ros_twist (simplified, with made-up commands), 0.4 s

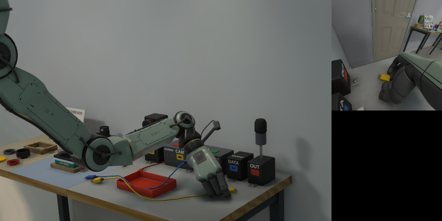R 731 -34 -2, 41 -20 -89, -43 -90 0, 18, tips 22 31 128, 23 82 130, 8 53 89, -13 49 80. Base. Camera -159 -1366 649, 45 86 -23, 88 -47 -6

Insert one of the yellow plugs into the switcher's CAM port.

twist: {linear: {x: -0.003, y: 0.000, z: -0.002}, angular: {x: 0.00, y: 0.00, z: 0.00}}
gripper: {position: 0.010}
thumb: {thumb_x: 0.000, thumb_y: 0.013, thumb_z: 0.000}
index: {index_x: 0.004, index_y: -0.015, index_z: -0.001}
middle: {middle_x: 0.000, middle_y: 0.000, middle_z: 0.000}
ring: {ring_x: 0.000, ring_y: 0.000, ring_z: 0.000}
cmd_vel: {linear: {x: 0.000, y: 0.000}, angular: {z: 0.000}}
